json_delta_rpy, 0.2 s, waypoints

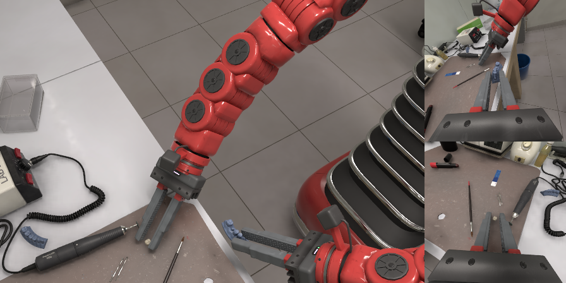R 817 -32 18, 72 31 -62, 39 -92 0, 18. L 696 77 74, 41 -80 -44, -91 -33 -25, 17. Camera 904 306 741, -32 -50 -80, -85 53 1

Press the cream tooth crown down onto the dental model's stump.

{"right": {"position": {"x": 0.2, "y": 0.1, "z": 0.3}, "rotation": {"roll": -0.2, "pitch": -0.2, "yaw": 0.0}, "grip": 0.19}, "left": {"position": {"x": -0.1, "y": 0.0, "z": 0.2}, "grip": 0.00}}
